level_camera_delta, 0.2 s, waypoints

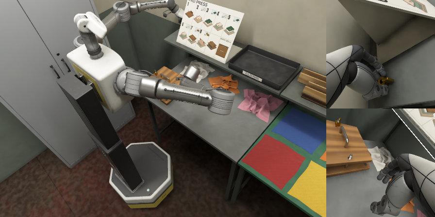R 41 1062 1072, 0 100 0, 10 0 99, 54, tips 13 15 134, 25 86 136, 6 86 135, -11 87 131. L 47 931 1574, 13 97 22, -89 1 46, 19, tips 16 -33 135, 25 -69 136, 7 -68 136, -11 -43 72. Base. Camera 2050, -10 76 64, 99 14 0

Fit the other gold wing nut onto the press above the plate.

R499500500500500500501t500500500m500499500r500499500 L500501501501499501484t501491497i500504499m499506498r500500497 B500500500
